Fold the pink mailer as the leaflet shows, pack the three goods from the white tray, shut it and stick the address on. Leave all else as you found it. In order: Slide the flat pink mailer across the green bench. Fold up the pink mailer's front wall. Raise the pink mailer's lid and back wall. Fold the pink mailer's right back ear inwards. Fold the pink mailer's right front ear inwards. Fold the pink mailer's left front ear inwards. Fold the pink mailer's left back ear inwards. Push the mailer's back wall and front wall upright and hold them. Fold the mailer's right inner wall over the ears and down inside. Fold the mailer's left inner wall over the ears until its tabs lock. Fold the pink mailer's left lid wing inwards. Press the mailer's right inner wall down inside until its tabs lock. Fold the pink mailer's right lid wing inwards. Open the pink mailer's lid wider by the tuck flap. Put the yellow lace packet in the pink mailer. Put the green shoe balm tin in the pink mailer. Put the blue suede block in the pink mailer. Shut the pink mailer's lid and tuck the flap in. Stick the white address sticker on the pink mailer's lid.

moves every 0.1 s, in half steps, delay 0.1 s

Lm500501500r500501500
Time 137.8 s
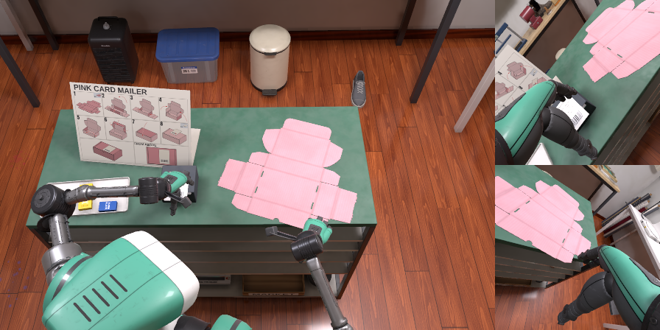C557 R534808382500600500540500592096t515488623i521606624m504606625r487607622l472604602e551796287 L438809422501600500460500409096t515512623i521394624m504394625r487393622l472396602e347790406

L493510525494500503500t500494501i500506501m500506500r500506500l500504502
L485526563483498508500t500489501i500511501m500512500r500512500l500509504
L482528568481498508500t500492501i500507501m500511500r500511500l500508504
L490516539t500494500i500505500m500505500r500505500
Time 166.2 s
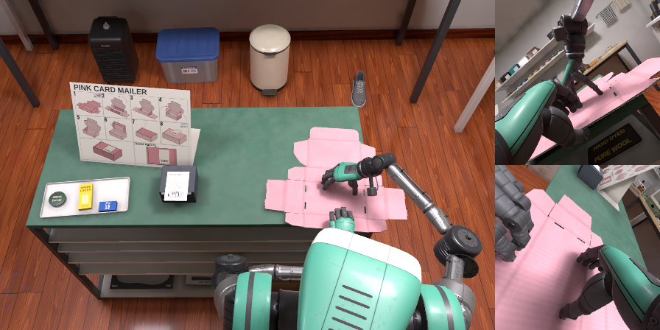C557 R570842446499600502404499527090t514494624i521599625m503600626r488599622l472597606e633790369 L569836413507575566492566425037t515482625i521430625m504430625r488429622l472427609e477821364

Rm500506500 L503466545t501490499
Rt501504501i500498501m501503500 L504474549t501488499
Rt501508502i500496501m502500500 L504484553504500500500t501486498e504482519
Rt502511502i500494501m502498500 L502492555512498499500t501484498e502484516
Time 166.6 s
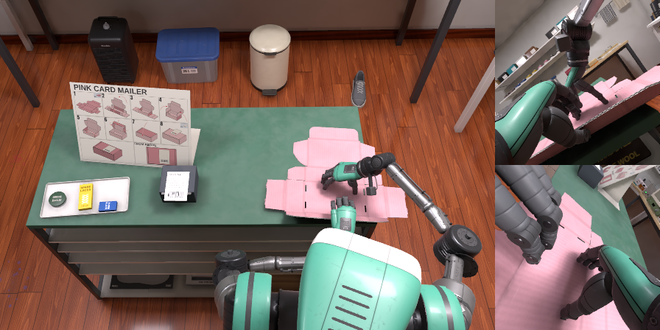C557 R570842446500600501404500527091t513495624i521599625m502601625r488599622l472597606e632790369 L570830420507576565492565424038t515484625i521430625m504430625r488429622l472427609e478819366

Rt502513502i500493501m502497501 L502502551516500498500t501484498
Rt502515502i499492501m501496501 L503510545518500498500t501484498
L502514538520500498500t501485497
Rt502508501i500496501 L500522532520500498500t501487497
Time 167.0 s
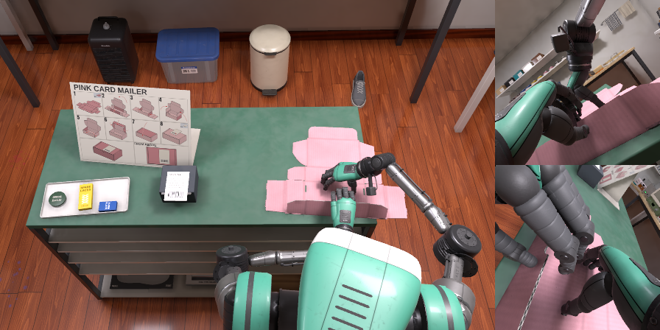C557 R570843447500600501404500528083t513500626i521595626m503601625r488599622l472597606e632790369 L570830428508569572493573432029t515475625i521430625m504430625r488429622l472427609e479817369

Rt502506501i500498501m502497501 L500516518510500499500t501492498
Rt502504500i500499500m502498501 L498498498492500501500t500497499
Rt502503500 L497484477478500501500t500501500
Rt502504500 L496482465472500503500t499504501
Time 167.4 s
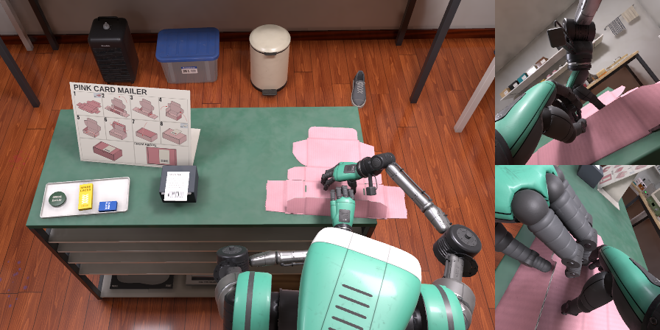C557 R570843447500600501404500527082t513501626i521595626m503601625r488599622l472597606e632790369 L570830430508567574493574433021t516466622i521430625m504430625r488429622l472427609e479817369

Rt502503500 L495488459472498503500t499506501e500500500
Rt502501500i500501500 L495490459475498503500t499508502
Rt502499500 L494486467477504503500t499513501i500495500m500495500r500495500l500495500
Rt502498500i500502500 L490476483473512505500t500513501
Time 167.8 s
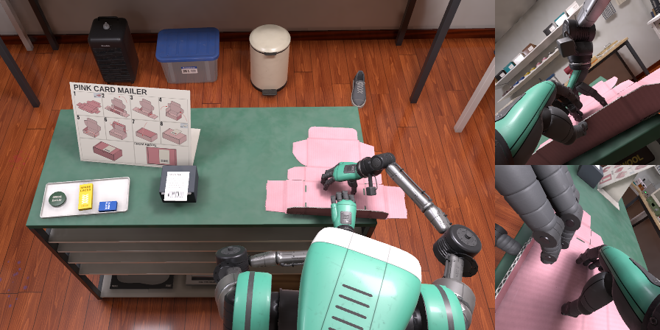C557 R570843447500600501404500527083t514501625i521595626m503601625r488599622l472598606e632790369 L569828421506580560492561421027t515473624i521430625m504430625r488429622l472427609e479817368

L486464496471516505500t500508500
Rt502497500 L488460501469518505500t500503500
Rt501497500i500503500 L492470499477516505500
L496484500488508503500t500499500
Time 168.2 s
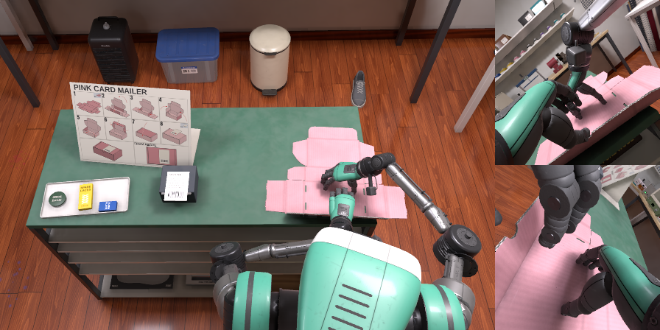C557 R570843447500600501404499527083t514500625i521595626m503600625r488599622l472598606e632790369 L567821418510590542481544412042t515482624i521425625m504425625r488424622l472422609e476815370

Rt501497499i500502499
Rt501499500
Rt501501500i500499500m501499501
Rt501500500i500499500
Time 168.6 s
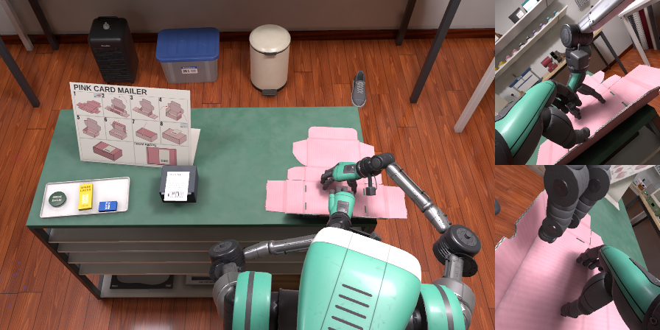C557 R570843447500600501404500527085t514499625i521597626m503600624r488599622l472598606e632790369 L567820418510591540478541411041t515481624i521425625m504425625r488424622l472422609e475814371

Rt501499500
Rt501498500i500501500m501499501
hold
L500502500
Rt501497500m501500501
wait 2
R507504495t501499499m501499501 L497500508491512505500t500503500i500497500m500496500r500497500l500497500
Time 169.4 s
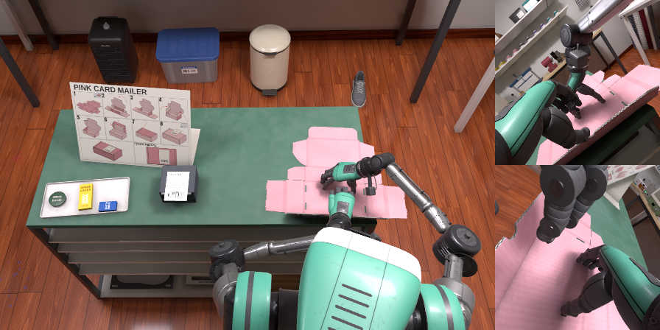C557 R570843447500600501404500527086t514499625i521598626m503600624r488599622l472598606e632790369 L567820417510591540478541411041t515481624i521425625m504425625r488424622l472422609e475814371

R511484495t501497499i500501500m501500501r500501500l500502499 L491498511485524510500t500509500i500491500m500491500r500491500l501494500
R536462506t501493498i500505499m501503501r500506500l500505497 L486496513481532512500t500513500i500487500m500487500r500487500l501490500
R564446517t501491498i500507498m500506500r500508500l500507496 L485496510481532512500i500490500r500490500e468470514
R584448524500502500500t501492498i500506499 L487496509481532512500l500496500e472468515
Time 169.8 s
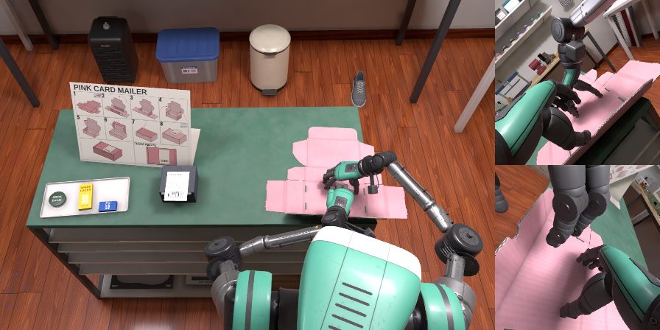C557 R572840447501600500404501527090t515496625i521599625m504601625r487601622l473598605e634789369 L566820419510595530464532412057t515489624i521417625m504417625r488416622l473416609e471812372

R584460524500506502500m500503500 L489496509481532512500
R579480529504516504500t500498500i500501500 L489498511481530510500l500499500
R575500531505528507500e530496481 L491498511481530510500l500498500
R573512532507534509500 L493500511481530512500
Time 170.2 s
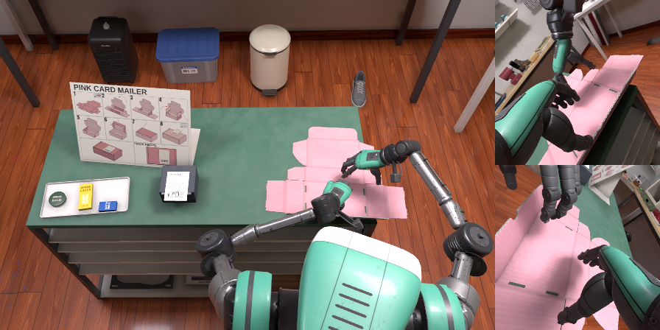C557 R589831452500600501405500532096t515488623i521606624m504606625r487607622l473602603e638785367 L563819420507598516443517419068t515495624i521412625m504412625r488411622l473411609e467806375

R575512535507534509500 L499498510481532512500t500502500i500498500m500498500r500498500l499497499
R577514535507534509500 L505498509485532508500t500507500i500493500m500493500r500493500l499493497
R577514535507536509500l499502499 L509500509489534507500r500493500
R575516535509536509500 L513502510495536506500
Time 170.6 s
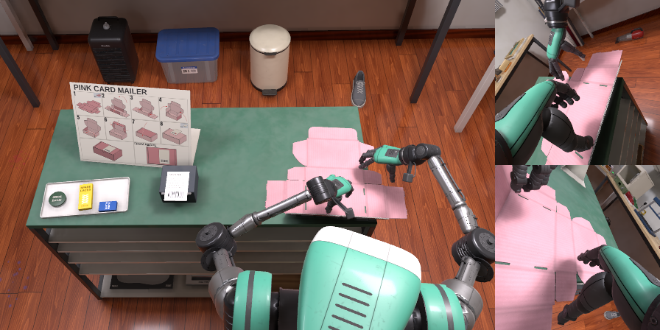C557 R604834459494600506416492553096t515488623i521604625m504606625r487607622l473602603e643786364 L562819421501600502426503433072t515497624i521410625m504409625r488409622l473409608e468801378

R575514535509534509500 L517502510498538504500
R575514535509534509500 L523504511498538502500
R575512535507534509500 L527504509498538500500
R575514535507534509500 L529506509500538502500
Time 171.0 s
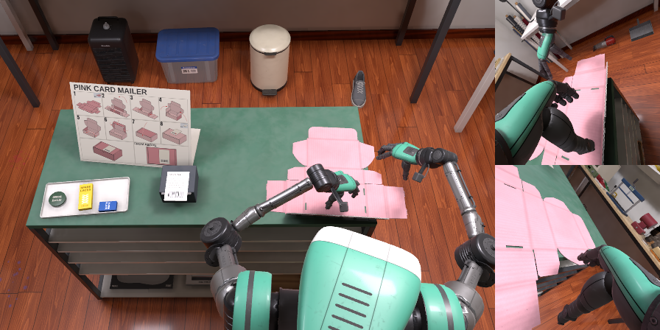C557 R619837466490599514432483571096t515488623i521604625m504606625r487607622l472604602e645788361 L566819423499600500411499455081t515502624i521405625m504405625r488404622l473408608e472799381

R569514532507532509500 L527506509500538502500
R544510519506522505500 L525508509500538502500
R517502508 L523512509500536500500
L523528509500532502500
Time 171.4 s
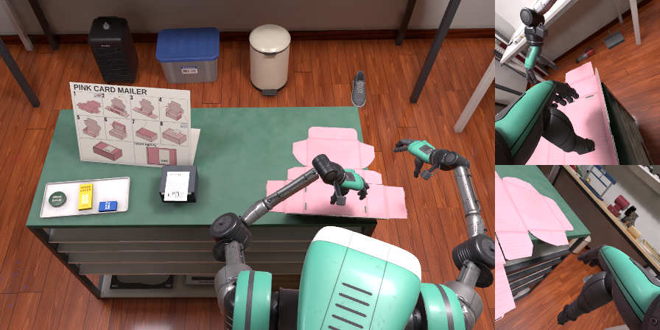C557 R632839472487597520450476583096t515488623i521604625m504606625r487607622l472604602e644789362 L572821425497600500402497480081t515502624i521405625m504405625r488404622l473407608e479797384

L523546509500524502500
L515572506500514500500
L506590501
L498578498
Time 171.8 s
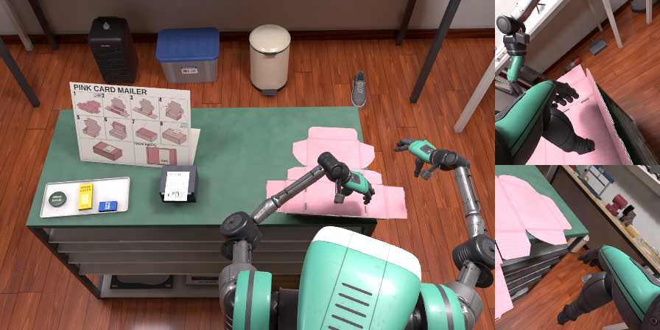C557 R633839472488597520450476583096t515488623i521604625m504606625r487607622l472604602e644789361 L576829427497600500400497498081t515502624i521405625m504405625r488404622l473407608e485798384

L498548498
L500528500502500500500
L500528498
L498530500m500499501
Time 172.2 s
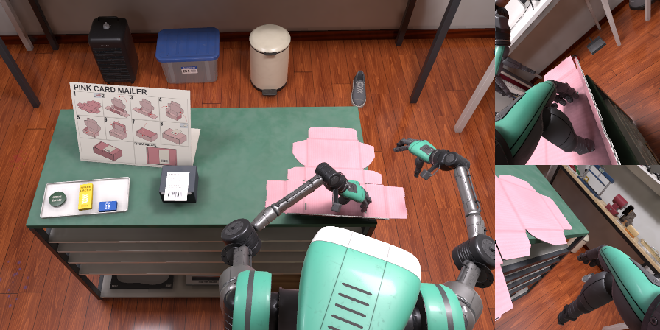C557 R632839472488597520450476583096t515488623i521604625m504606625r487607622l472604602e644789361 L576841427497600500400497498081t515502624i521405625m504405624r488404622l473407608e486802381

L496540500
L496540500i500498500m499497501
hold
Lm499496502
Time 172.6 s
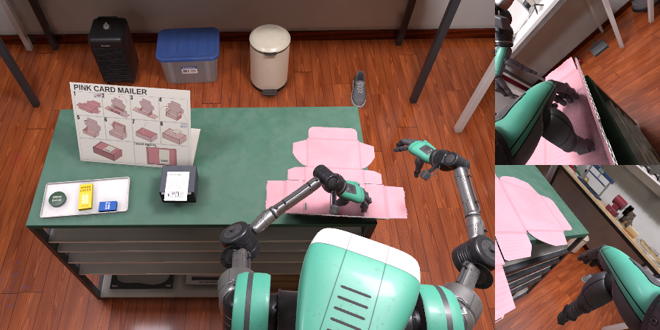C557 R632838472488597521450476583096t515488623i521604625m504606625r487607622l472604602e644789361 L576842427502600501400502498080t515502624i521406625m504407624r488404622l473407608e485804380

Li500497501
Lm499495502
Li500496500
Lt501500501m499494502
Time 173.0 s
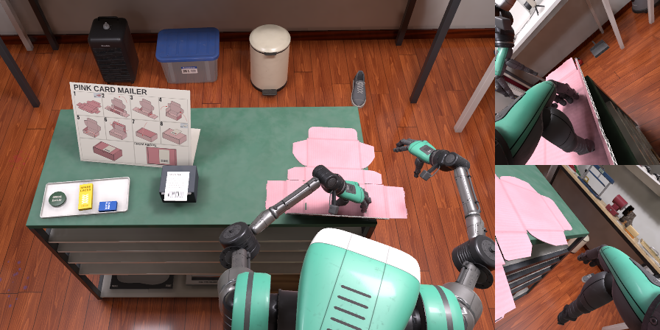C557 R632839472488597521450476583096t515488623i521604625m504606625r487607622l472604602e644789361 L576842427502600501400502499080t515502624i521406626m504407625r488404622l473407608e484804380

R505506509 Li500496499
R507506509 Li500495499m499493502
R505506509
Li500495499m499492502
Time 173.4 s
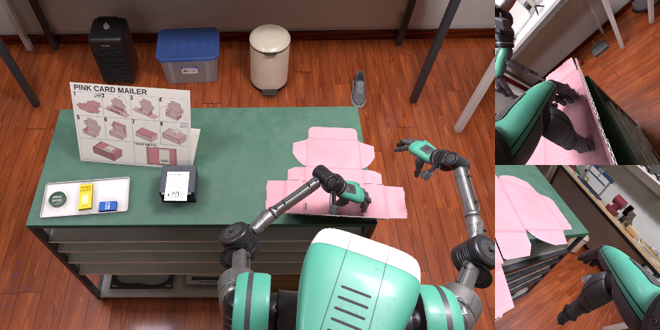C557 R632839472488597521450476583096t515488623i521604625m504606625r487607622l472604602e643789362 L577842427502600502400502499080t515502625i521405626m504407625r488404622l473407608e485804380

Li500501500m499491502
Li500503500m499490502
Lm499489502
L496534502t501498499m499488502
L496532502
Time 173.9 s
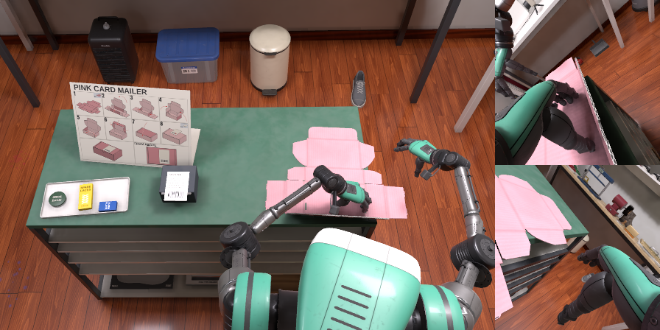C557 R633839472488597521450476583096t515488623i521604625m504606625r487607622l472604602e643789362 L577842427501600502400501499082t515503625i521404625m504407624r488404622l473407608e485804380

Lm499488502
L496530500m499487503
Li500502501
L498530500m498487503
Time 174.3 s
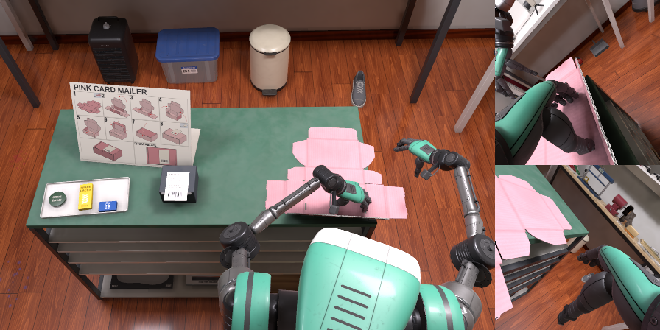C557 R633839473488597521450476583096t515488623i521604625m504606625r487607622l472604602e643789362 L576842427502600502400502498081t516501624i521404625m505406625r488404622l473407608e485804380

Lt499501501m498487502
Rt504502501i500504499 Li500500499m498486502
Rt530521502i501509496m500507499r500502499 Li500499499m498486501
Rt555551491i503524487m500518496r499512496l498504498 Li500499500m497485501
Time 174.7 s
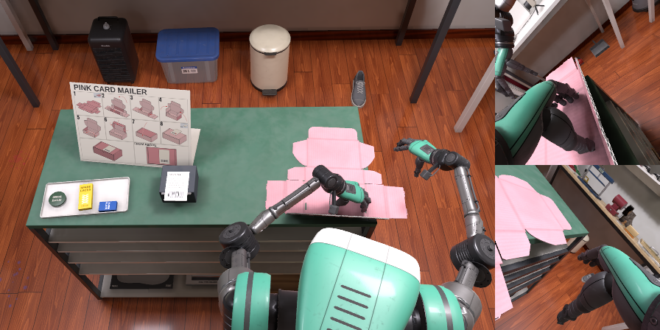C557 R633839473488597521450476583096t518489624i521606624m504606625r487607622l472604602e643789362 L576842427502600502400502498081t515502625i521406625m505406626r488404622l473407608e484804380

Rt555578471i504530480m500532489r497520491l494510493
Rt522589454i504527480m501537480r496532480l490517486
Rt487571458m501524485r496525482l491515485 Lm497484501
Rm501511491l494510488
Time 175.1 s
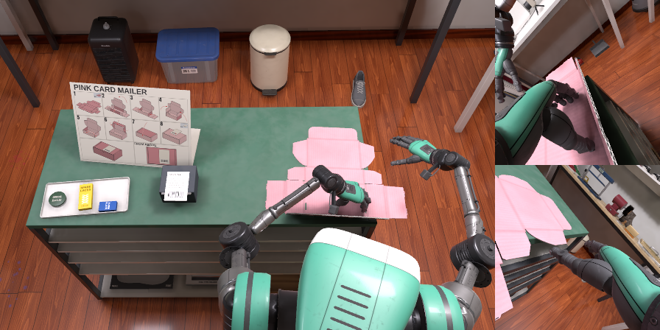C557 R633839472488597521450476583050t578577590i525638603m504644611r484634608l465616593e643789362 L576842427502600502400502499081t515502625i521404626m504406626r488404622l473407608e484804380

Rt484515492i501503496m500506494r499506493l497504495 Lm497484500
Rt493504498i501503496l498503496 Lm497483500
R497524510502508502500t497502500i501503496e500504498 Lt500499500m499494500
R484562520504522502500i500503496e492520497 Lt500494500i500503500m500499500
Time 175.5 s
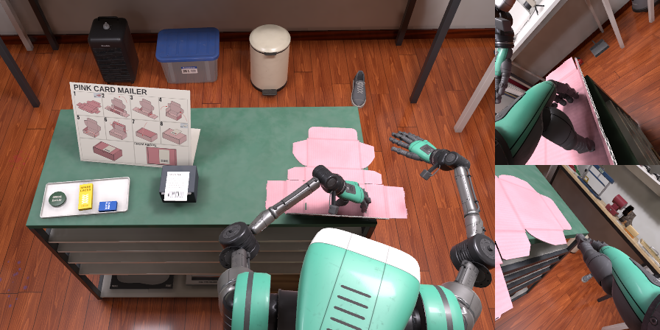C557 R633839473488597521450476583029t556603575i526641601m504653603r483644598l461621588e643789362 L576842427502600502400502499082t515502625i521404626m504406625r488404622l473406608e484804380

R473592525504528502500e478534501 Lt500490501i500505501m500502501
R473598523504524502500t500500499e463538510 Lt500491501m500501501e507494505
R476584519504514502500 Lt500494501i500503501
R475570511502506500500 Lt500498500i500501500m500498501
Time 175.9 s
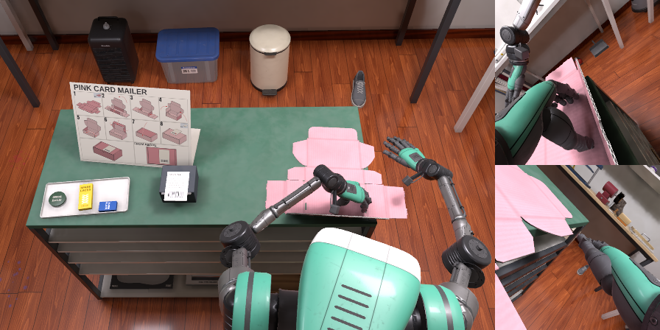C557 R628855477490596525465473590029t555604575i526641600m504653602r482645597l460621588e639794363 L577842427501600501400501499075t515498625i521407626m504408625r488404622l473406607e485804381

R467552508 Lt501500500
R461530510 Lt500501500i500500499
R460506512 L496532500
R475488509502498500500 Lt500502500i500499500m500497501
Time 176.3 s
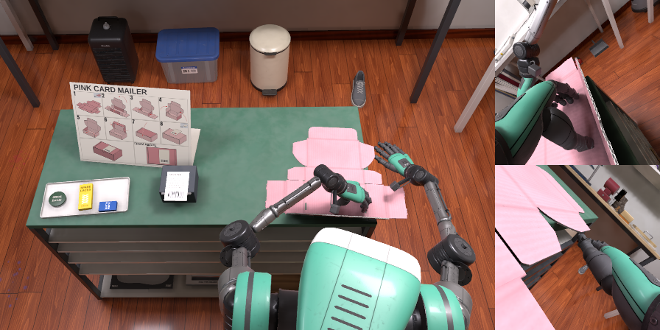C557 R621864478490596526466472590029t556603574i526641600m504653602r483645597l460621587e631798366 L577842427501600501400501499076t515498625i521407625m504408625r488404622l473406607e485803381

R491474507504496502500t503499500
R497470506504494502500
R491472505506492503500t502500500
R481476504508488503500 Lt500502499
